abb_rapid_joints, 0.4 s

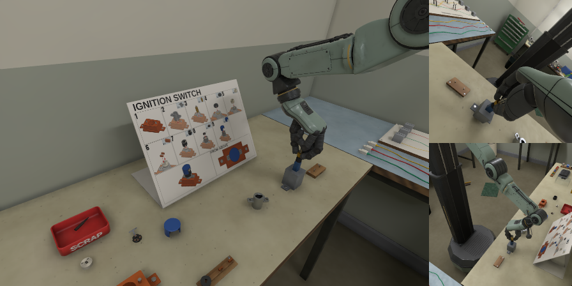R joints 11 49 21 -11 -106 163, 588 -152 131, 0 0 -100, -99 -12 0, 9, tips 19 42 149, 31 70 149, 8 71 149, -13 52 68. Torso joints 835. Base. Camera 320 458 508, 63 -58 -52, -65 -76 7
MoveAbsJ [10.5,49.2,20.8,-11.1,-105.5,162.8], vmax, fine, tool0;
g_MoveTo 8.9;
Set_thumb [19.0,42.3,148.5];
Set_index [30.7,69.6,149.1];
Set_middle [7.8,71.1,149.4];
Set_ring [-13.4,52.0,67.5];
Set_torso [834.8];
Set_base [0.0,0.0,0.0];

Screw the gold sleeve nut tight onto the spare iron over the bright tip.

MoveAbsJ [10.3,48.0,23.1,-12.1,-106.4,161.1], vmax, fine, tool0;
g_MoveTo 8.2;
Set_thumb [19.0,41.3,148.5];
Set_index [30.7,70.6,149.1];
Set_middle [7.8,72.1,149.4];
Set_ring [-13.4,52.1,67.6];
